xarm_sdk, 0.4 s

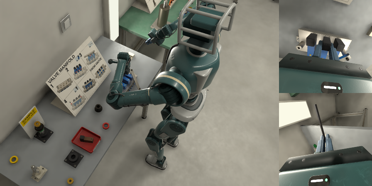R 412 -287 121, 57 4 -82, -82 -5 -58, 5. L 423 38 63, 2 1 -100, 0 -100 -1, 22. Base. Camera -90 896 1419, 22 -50 -84, -87 -49 7
right.set_servo_cartesian([411.5, -287.1, 120.9, -144.9, 0.5, -86.2])
right.set_gripper_position(35)
left.set_servo_cartesian([422.6, 38.4, 63.5, -179.6, -1.1, -0.2])
left.set_gripper_position(169)
base.move(0.0, 0.0, 0.0)

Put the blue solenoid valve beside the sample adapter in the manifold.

right.set_servo_cartesian([411.3, -287.1, 121.2, -144.8, 0.5, -86.2])
right.set_gripper_position(0)
left.set_servo_cartesian([423.7, 38.6, 53.1, -180.0, -1.2, 0.3])
left.set_gripper_position(5)
